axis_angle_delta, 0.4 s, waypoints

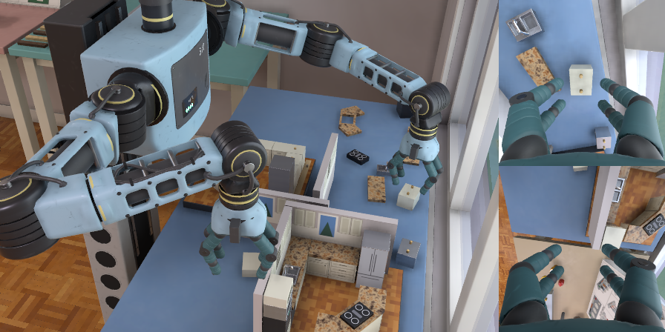R 327 -351 227, 0 0 -100, 99 16 0, 56, tips 19 -36 131, 19 36 131, -19 36 131, -19 -36 131. L 599 163 72, 0 0 -100, 96 -28 0, 50, tips 19 33 131, 19 -33 131, -19 -33 131, -19 33 130. Base. Camera 527 -973 894, -23 78 -59, 96 28 0

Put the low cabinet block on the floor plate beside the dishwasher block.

right position: 0.0 0.0 0.0; gripper: 5.6; thumb: 0.0 0.0 0.0; index: 0.0 0.0 0.0; middle: 0.0 0.0 0.0; ring: 0.0 -0.1 0.0
left position: 0.0 0.1 -4.6; gripper: 5.1; thumb: 0.0 0.1 0.0; index: 0.0 -0.1 0.0; ring: 0.0 0.0 0.0
base: 0.0 0.0 0.0
